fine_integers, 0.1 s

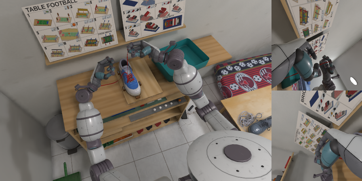R 792 72 1202, 3 99 12, 98 0 -20, 0, tips 23 50 134, 28 65 136, 9 56 79. L 799 146 1119, -29 -85 43, -95 28 -10, 7, tips 24 -38 133, 27 -77 135, 9 -55 93. Base. Camera 176 271 1826, 51 -20 -84, -37 -93 0
79176,7197,120190,-12169,-9686,-11281,0,2278,5049,13423,2777,6484,13607,884,5591,7858,79913,14610,111852,6443,-10196,11947,744,2433,-3791,13340,2652,-7677,13518,854,-5474,9291,0,0,0

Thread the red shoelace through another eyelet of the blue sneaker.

79155,7155,120191,-12169,-9684,-11283,0,2575,6060,12825,2999,5443,12988,886,5513,7927,80303,11507,113213,5024,-8411,12714,760,2430,-3869,13356,2643,-7752,13509,853,-5484,9313,13,-2,3
